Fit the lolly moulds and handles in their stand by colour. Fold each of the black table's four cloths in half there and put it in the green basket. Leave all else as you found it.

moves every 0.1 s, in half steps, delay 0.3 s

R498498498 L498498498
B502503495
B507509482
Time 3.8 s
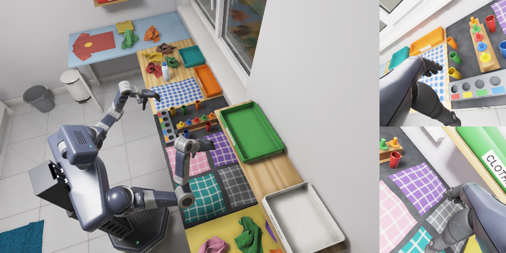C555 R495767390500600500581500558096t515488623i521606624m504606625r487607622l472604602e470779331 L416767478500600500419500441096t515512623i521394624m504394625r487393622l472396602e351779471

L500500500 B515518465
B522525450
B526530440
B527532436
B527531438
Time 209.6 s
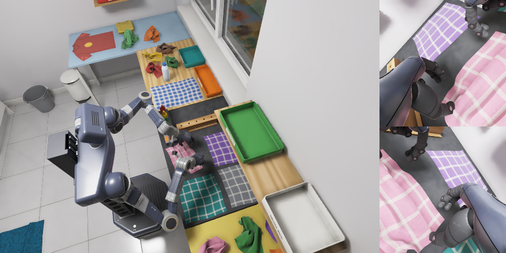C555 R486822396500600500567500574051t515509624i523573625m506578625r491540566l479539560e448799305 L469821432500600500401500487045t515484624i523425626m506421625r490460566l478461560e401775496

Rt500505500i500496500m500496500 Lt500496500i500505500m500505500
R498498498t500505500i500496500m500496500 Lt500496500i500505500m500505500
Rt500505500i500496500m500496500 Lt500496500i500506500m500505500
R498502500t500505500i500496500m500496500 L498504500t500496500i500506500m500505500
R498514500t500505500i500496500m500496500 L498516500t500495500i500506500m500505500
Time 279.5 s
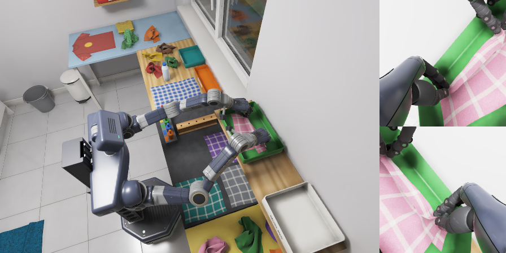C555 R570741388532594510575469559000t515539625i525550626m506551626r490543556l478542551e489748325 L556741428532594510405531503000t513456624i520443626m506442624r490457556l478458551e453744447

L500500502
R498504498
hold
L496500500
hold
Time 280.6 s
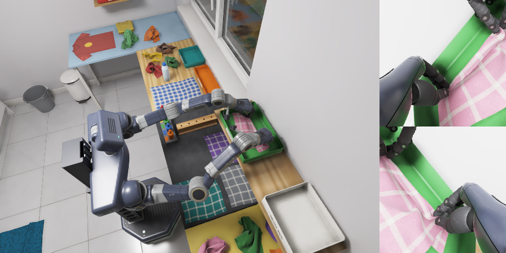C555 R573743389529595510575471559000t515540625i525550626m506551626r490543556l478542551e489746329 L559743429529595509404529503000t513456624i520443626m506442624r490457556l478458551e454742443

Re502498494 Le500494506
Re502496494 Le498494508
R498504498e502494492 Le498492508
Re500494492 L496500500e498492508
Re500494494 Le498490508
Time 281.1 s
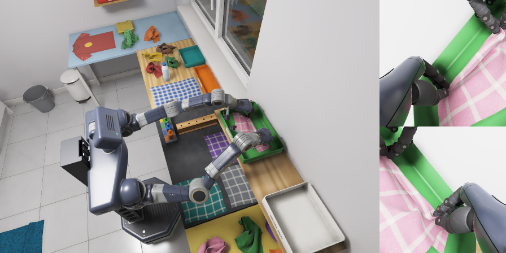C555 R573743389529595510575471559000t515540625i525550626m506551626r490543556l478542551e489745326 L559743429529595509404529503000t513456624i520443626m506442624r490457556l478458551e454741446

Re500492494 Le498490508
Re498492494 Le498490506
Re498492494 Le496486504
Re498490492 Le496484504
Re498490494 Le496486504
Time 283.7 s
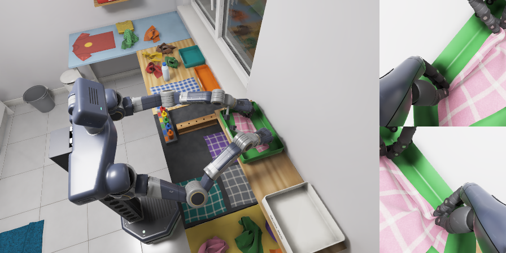C555 R573743389529595509575471559000t515540625i525550626m506551626r490543556l478542551e486732319 L559744429529595509404529503000t513456624i520443626m506442624r490457556l478458551e450727453

R496500500497506512500t500499499i498504500m500502499r500498508l500498505 L498498500
R498500500497506512500t500495500i499507500m500505500r500498507l500499503 L498498500500504502500
R498498500499506512500t500495500i499506500m499505500l500500502 L496498500500506502500
R496496500499508512500t500494500i499507499m499506500r500500502 L496498500500506502500
R496496500496508510500i499505500 L496498500502504504500
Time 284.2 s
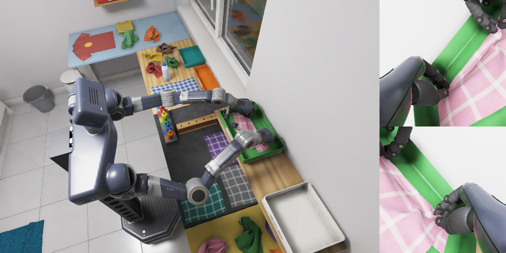C555 R573743389522597507580478556000t515540624i524553625m507554625r490541561l479540556e487729322 L559743429528596509404527506000t513456624i520443626m506442624r490457556l478458551e450726453

R496496500496506510500t500498500i500502500m500501500r500500501l500500501 L498498500500504504500
R496498502498506510500t500498500i501501500m501502500 L498498500500506502500
R496496500498506510500i501500500
R494496500498506510500t500496500i500503500m500504500l501500501 L496498500500502502500
R492496500498504510500
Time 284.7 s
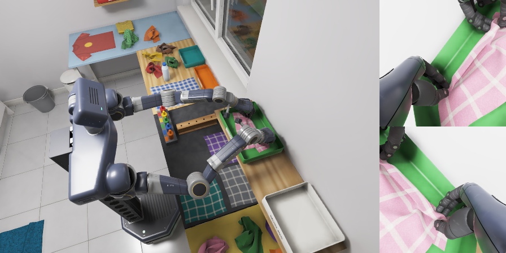C555 R572743389512599503585488551013t515533624i523562625m506561625r490540566l478540558e488724326 L559743429525596508404524510000t513456624i520443626m506442624r490457556l478458551e451725453

R492498498500504508500t500496500i500504500m500504500
R494498498500504508500t500497500i500503500
R494496498500504508500t500496500i500504500m500504500
R492496500500504508500t500496500
R492498498500504508500t500496500i500504500m500504500
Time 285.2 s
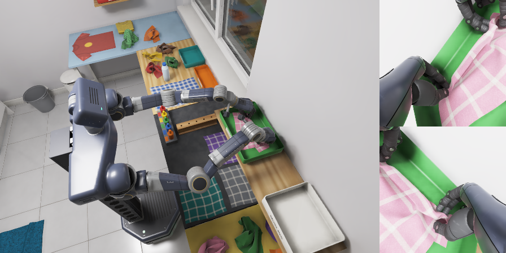C555 R571743389502600502588497547020t515529624i523564625m506565625r490540566l479539559e488719330 L559743429524597508404523513000t513456624i520443626m506442624r490457556l478458551e451725452

R492496498500504508500t500496500i500504500m500503500
R492496498498504508500t500496500i500504500m500504500
R492498498498504506500t501496500i500504500m500504500
R494498498500504506500
R494498498m500501500
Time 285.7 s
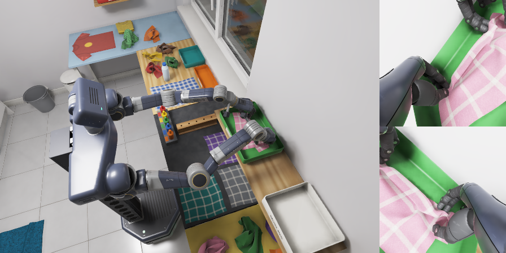C555 R570743388494600503590504543031t514524624i523570625m506570625r490540566l479539559e488716333 L559743429524597508404523513000t513456624i520443626m506442624r490457556l478458551e451725452

hold
hold
hold
hold
hold
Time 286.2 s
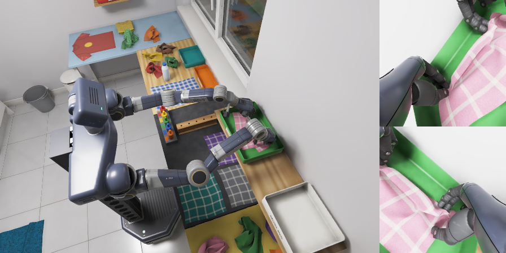C555 R569742388490599503591508541038t515520624i523574625m506574625r490540566l479539559e488713335 L559743429524597508404523513000t513456624i520443626m506442624r490457556l478458551e451725452

L496498500
R494498498
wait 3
R494500502500500498500t500503500m500499500
R494498502502500494500t500508499i500497500m500497499r500500498l500500499
R496498502502500492500t500504500i500499500m500498500r500500499l500499500
R496498500502500492500t500510498i500495499m500495499r500500497l500500498 L496498498
R496500500502500494500t500497501i500499501m500500501r500500501l500500501
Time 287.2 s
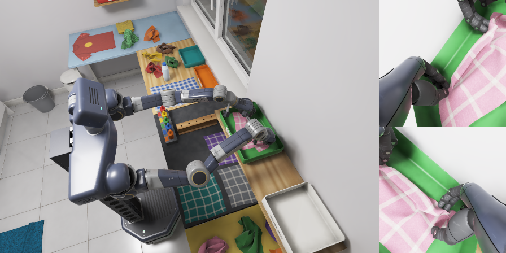C555 R569743388491600503591507541038t515520624i523574625m506573625r490540566l479539559e488714334 L559743429524597508404523513000t513456624i520443626m506442624r490457556l478458551e451725452

R496500502502500494500t500497501i500501501
R496498502502500494500t500494501i500501501
R496498502502500492500t500498500i500499500m500499500
R496498502502502492500m500499500
R496500502502502494500 L496498500
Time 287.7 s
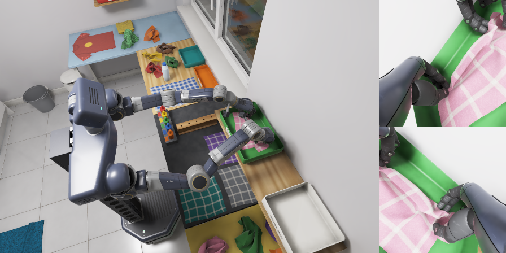C555 R569743389498600504591500541032t515524624i523572626m506571625r490540566l479539560e488719330 L559743429524597508404523513000t513456624i520443626m506442624r490457556l478458551e451725452

R496500502500500494500
R496500500500500494500
R496502500502500494500
R496504500
R496506498500500498500
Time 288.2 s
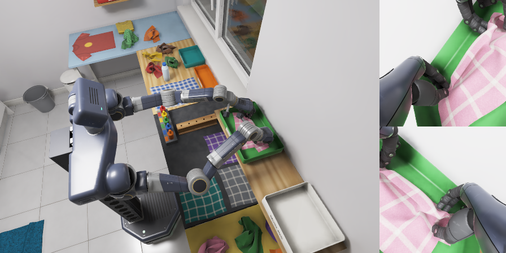C555 R570743390504600505591494541032t515523624i523571626m506570625r490540566l479539560e488722329 L559743429524597508404523513000t513456624i520443626m506442624r490457556l478458551e451725452

R496506500500500496500
R496506500502500496500
R496506498
hold
hold
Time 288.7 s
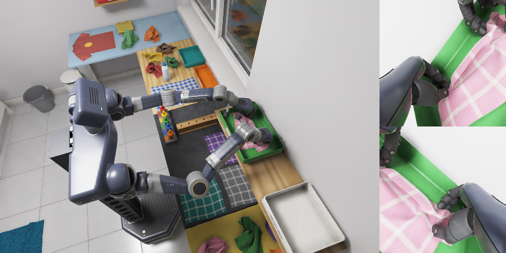C555 R570744390508600506591490541032t515523624i523571626m506570625r490540566l479539560e488725327 L559743429524597508404523513000t513456624i520443626m506442624r490457556l478458551e451725452

hold
R498504500t500502501i500497500m500497500
R502504498t501510498i500493498m500494498r500500499l500500499
R504504498t502523494i499487497m500488496r500500497l501500497
R504504498t503533487i498482494m499484493
R504502498i498486496m499487495r500500497
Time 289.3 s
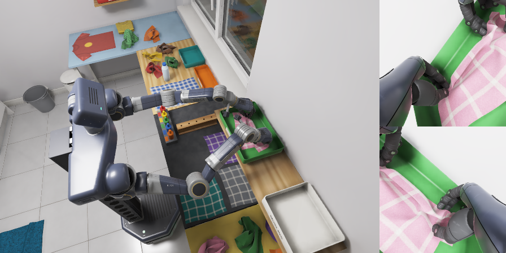C555 R569744390509599507591490541029t515525624i523569626m506569625r490540566l479539560e488725326 L559743429524597508404523513000t513456624i520443626m506442624r490457556l478458551e451725452

R504500496t502516493i499490497m499491497r500500497l501500498
R504498496i499489497l501500498
R506500496t502517492i499488496m500490497r500500497l500500498
R506502496t502519491i498487495m500489496r500500497l500500498
R506500496t502520491i498486495m500488496l500500498
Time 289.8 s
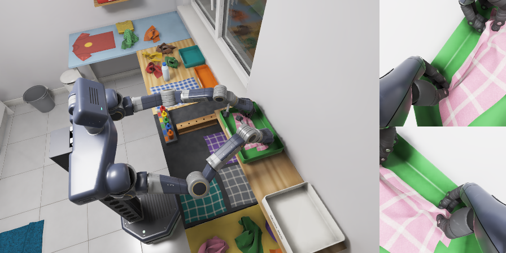C555 R571745389508599507591490540000t517543620i523559624m505558622r490540562l479539556e488725327 L559743429524597508404523513000t513456624i520443626m506442624r490457556l478458551e451725452

R504502496r500501497l500501498
R504502496t502521490i497485495l500501498
R504502496t501522489i496484494m499487494
Rr499501499l500501499
Rt502523489i498483494l500501499
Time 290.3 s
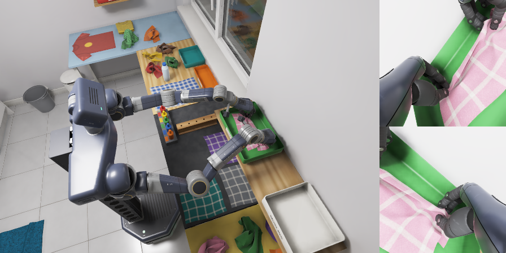C555 R574745388509599507591489541000t518543621i524558624m506556624r490540558l479540553e488724328 L559743429524597508404523513000t513456624i520443626m506442624r490457556l478458551e451725452

R498500496r500501499
R498498496i498483493m500487493r500502499l500501499
R498496498t501524488i496483493m500487494
R498496498t501524488
R496494498
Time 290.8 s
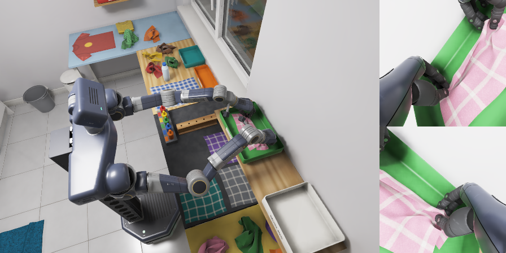C555 R574745388509599507591489541000t518543621i525557625m505553623r490542556l478541551e488723328 L559743429524597508404523513000t513456624i520443626m506442624r490457556l478458551e451725452

R496494498t501524488i495483493
Rm501490495
hold
Rt502524487i497481492
hold
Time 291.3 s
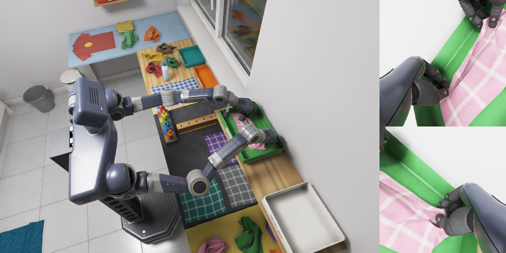C555 R574744388508599507591490540000t518544622i523557626m504550622r490543556l478542551e488723328 L559743429524597508404523513000t513456624i520443626m506442624r490457556l478458551e451725452

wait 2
R490488496500498498500 L490488498500498502500
R482476495500496498500 L484478497498498504500
R478470493500494500500e501490486 L482472495498496504500
R474470491498494500500 L480470495498496504500
R472468491498496500500 L478468495498498506500
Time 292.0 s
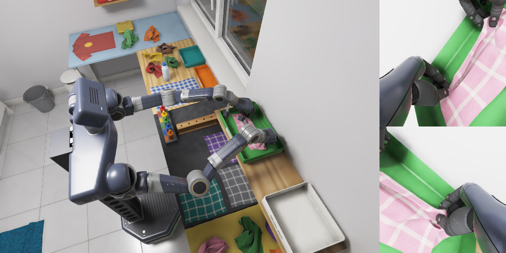C555 R573742388509599507590489542000t517544622i521557626m503550622r490543556l478542551e488723327 L558741429523597507403522512000t513455624i520443626m506442624r490457556l478458551e451724453

R470466491498496500500 L474468493498498506500
R467464490498496502500 L470466491498498506500
R463464490 L466464492498500506500
R461462488498498502500 L463462490498500506500
R461462488496498502500 L463464490498500506500
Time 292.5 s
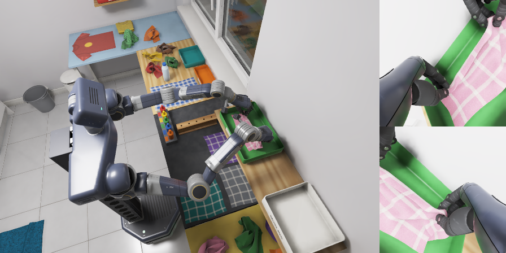C555 R567734386509599506588490546000t517544622i521557626m503550622r490543556l478542551e488722323 L553734427519598506402518509000t513455624i520443626m506442624r490457556l478458551e451721453

R461464490496498502500 L466464492498500506500
R463466490496498500500 L466466492498500506500
R463468488498498500500 L465468490498500506500e500480504
R463470488498498502500 L463470490498500506500e498482506
R463476490498498502500e501488488 L463478490e494490508
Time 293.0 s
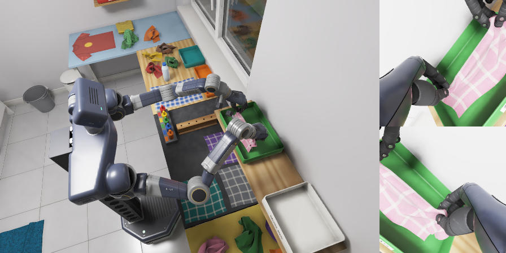C555 R557725383507600503588492547000t517544622i521557626m503550622r490543556l478542551e488720319 L544724425513599504401513509000t513455624i520443626m506442624r490457556l478458551e451717455

R465484490 L466484492
R470490491 L468490492
R474494493 L472494491
R484496495 L482496497
hold
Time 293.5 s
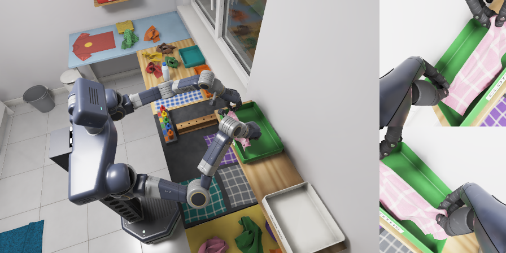C555 R547718380507600502587493549000t517544622i521557626m503550622r490543556l478542551e488718314 L534718421510599503401510508000t513455624i520443626m506442624r490457556l478458551e449714458

hold
hold
hold
L496498500
hold
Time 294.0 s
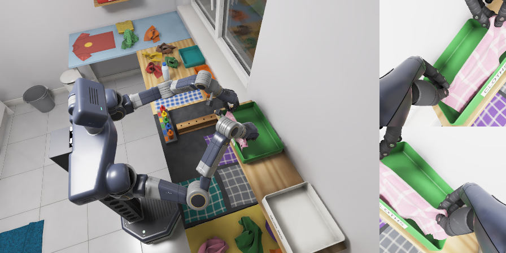C555 R546718379506600502587493549000t517544622i521557626m503550622r490543556l478542551e488719314 L532718421510599503401510508000t513455624i520443626m506442624r490457556l478458551e449715459

hold
hold
hold
hold
hold
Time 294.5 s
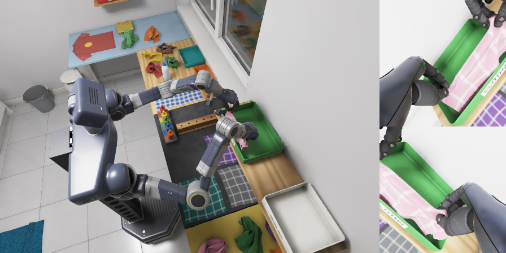C555 R545718379506600502587493549000t517544622i521557626m503550622r490543556l478542551e488719314 L532718421510599503401510509000t513455624i520443626m506442624r490457556l478458551e449715459

hold
R498510500 L498510500498498502500
R500522500 L500522502498496504500
R506528502 L506530504498494506500
R512528503 L512530505
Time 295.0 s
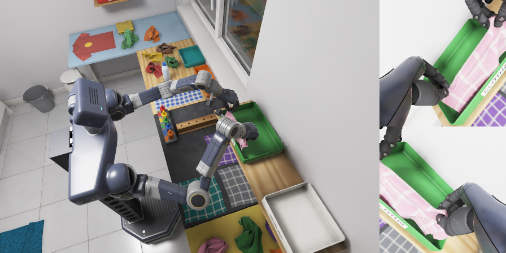C555 R545718379507600502587493549000t517544622i521557626m503550622r490543556l478542551e488719314 L532718421510599503401510508000t513455624i520443626m506442624r490457556l478458551e449715459

R518528505 L518528507
R522528509 L522528509
R524528509 L524528509
R524528507 L524528509
R524528507 L524528509
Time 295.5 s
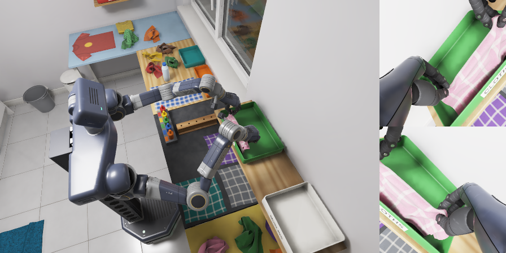C555 R549726380506600502587493549000t517544622i521557626m503550622r490543556l478542551e488723314 L536726422507600502400506505000t513455624i520443626m506442624r490457556l478458551e449718458

R524528509 L524528509
R524528509 L524528509
R524528507 L524528509
R524528509 L524528509
R524526509 L524526509
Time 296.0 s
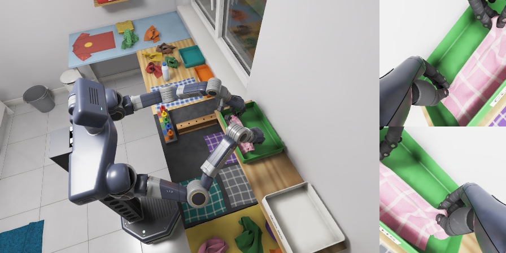C555 R557734383506600502587494549000t517544622i521557626m503550622r490543556l478542551e487725317 L544734424506600502400506505000t513455624i520443626m506442624r490457556l478458551e450720455

R522522507 L522522509
R520518507 L518518509
R518512505 L514512505
R514506503 L510508506
R506502502 L504504504
